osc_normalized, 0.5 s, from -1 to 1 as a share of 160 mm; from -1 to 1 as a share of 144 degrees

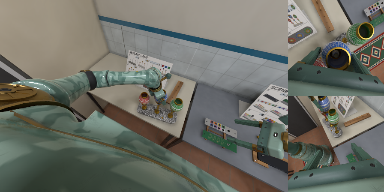R 364 -263 329, 19 65 -73, 96 -27 0, 95. L 430 97 249, 26 -26 -93, -69 -72 0, 94. Base. Head 28 56. Camera 83 33 756, 49 26 -83, 47 -88 0

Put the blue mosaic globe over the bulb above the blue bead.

[0.000, 0.000, 0.000, 0.000, 0.000, 0.000, -0.72, -0.025, 0.026, 0.378, 0.000, 0.000, 0.000, -0.71, 0.000, 0.000, 0.000, 0.000, 0.000]
